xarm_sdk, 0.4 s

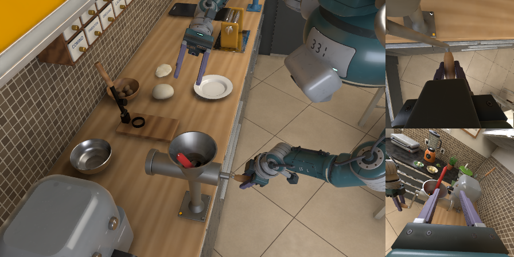R 377 -212 420, 66 67 -34, 75 -56 34, 50. L 294 -39 95, 9 -43 -90, -69 -68 25, 24. Camera 684 394 913, -32 -63 -71, -87 50 -5
right.set_servo_cartesian([377.3, -212.3, 420.3, 135.1, -61.5, 94.4])
right.set_gripper_position(529)
left.set_servo_cartesian([293.9, -38.7, 95.1, 164.2, -20.9, -39.7])
left.set_gripper_position(251)

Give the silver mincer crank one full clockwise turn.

right.set_servo_cartesian([377.9, -211.6, 420.4, 135.0, -61.6, 94.5])
left.set_servo_cartesian([338.5, 7.1, 80.5, 168.5, -20.8, -40.8])
left.set_gripper_position(218)
